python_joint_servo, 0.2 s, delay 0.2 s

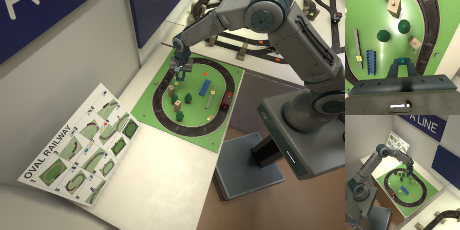R joints 34 50 -17 89 18 43 -123, 458 -409 922, -1 0 -100, 90 -43 -1, 22. Torso joints 613. Base. Camera 689 192 1617, -16 -48 -86, -96 28 2
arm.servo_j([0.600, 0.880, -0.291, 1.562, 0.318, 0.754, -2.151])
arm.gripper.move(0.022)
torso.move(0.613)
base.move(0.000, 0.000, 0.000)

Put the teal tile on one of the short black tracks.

arm.servo_j([0.721, 1.190, -0.314, 1.054, 0.355, 0.950, -1.968])
arm.gripper.move(0.016)
